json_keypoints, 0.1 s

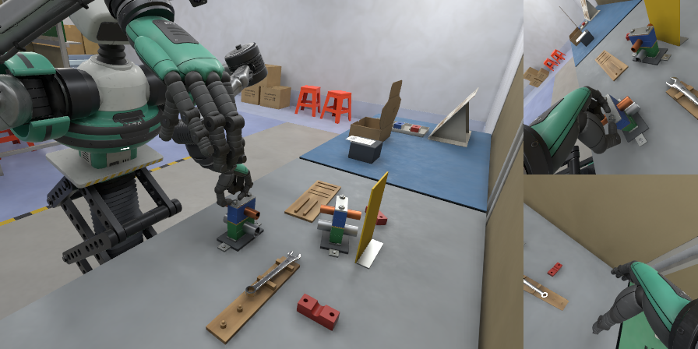R 631 -228 360, 0 0 -100, 100 0 0, 96, tips 15 -12 123, 21 106 124, 4 106 125, -13 107 122, -28 104 102. L 481 24 109, 0 0 -100, -10 -100 0, 11, tips 17 -29 106, 17 -65 108, 7 -43 74, -10 -40 66, -21 -39 59. Base. Camera 889 -473 483, -51 76 -42, 81 58 6
{"right": {"points": [630.8, -227.4, 480.4, 573.1, -227.8, 360.2, 689.0, -227.7, 360.5], "thumb": [15.0, -12.0, 123.1], "index": [21.1, 105.7, 124.2], "middle": [4.0, 106.3, 125.3], "ring": [-12.5, 106.7, 121.6], "little": [-28.1, 104.4, 102.2]}, "left": {"points": [480.8, 24.6, 229.0, 479.6, 9.0, 109.1, 482.6, 39.4, 109.0], "thumb": [17.4, -28.6, 106.4], "index": [17.4, -65.4, 107.9], "middle": [6.6, -43.0, 73.7], "ring": [-9.8, -39.8, 65.9], "little": [-21.4, -38.5, 59.2]}, "base": [0.0, 0.0, 0.000]}

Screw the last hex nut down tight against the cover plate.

{"right": {"points": [630.7, -227.3, 480.5, 573.0, -227.7, 360.4, 689.0, -227.6, 360.6], "thumb": [14.9, -12.0, 123.1]}, "left": {"points": [481.1, 24.7, 228.7, 480.1, 12.6, 108.8, 482.5, 35.8, 108.7], "thumb": [17.4, -33.4, 106.4], "index": [18.4, -60.5, 107.9], "middle": [6.6, -43.2, 73.5], "ring": [-9.9, -39.8, 65.8], "little": [-20.8, -38.8, 58.6]}, "base": [0.1, -0.1, 0.000]}
